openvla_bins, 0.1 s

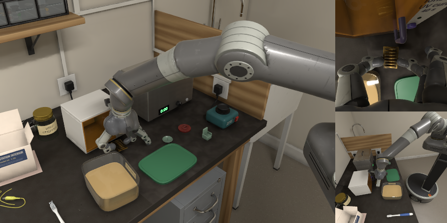R -170 120 1115, -14 68 72, 84 -31 45, 32, tips 0 -30 158, 30 96 175, 0 25 161, -30 101 174. Camera 753, 2 -84 -55

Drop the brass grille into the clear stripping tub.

128 121 122 128 128 128 29 128 128 128 128 127 128 128 128 128 128 126 129
